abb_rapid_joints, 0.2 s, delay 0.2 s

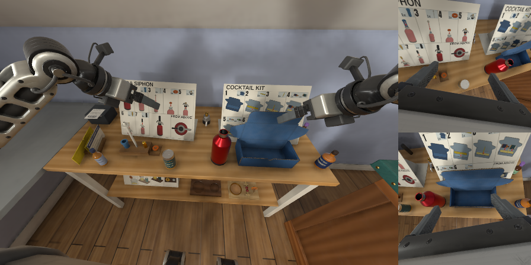R joints 45 60 -28 125 -116 89 31, 463 -257 311, 55 16 -82, 26 -96 -1, 110. L joints 42 61 -24 124 -110 80 26, 468 235 327, 57 -32 -75, -38 -92 10, 110. Torso joints 452. Base. Camera 120 9 567, 69 8 -72, 11 -99 0
T_ROB_R: MoveAbsJ [45.2,60.2,-28.5,124.7,-115.9,88.6,31.5], vmax, fine, tool0;
T_ROB_R: g_MoveTo 110.0;
T_ROB_L: MoveAbsJ [42.3,60.6,-24.3,123.9,-110.1,80.4,26.0], vmax, fine, tool0;
T_ROB_L: g_MoveTo 110.0;
Set_torso [452.2];
Set_base [0.0,0.0,0.0];

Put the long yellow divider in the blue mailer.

T_ROB_L: MoveAbsJ [46.7,61.5,-30.7,124.6,-114.9,86.2,31.4], vmax, fine, tool0;
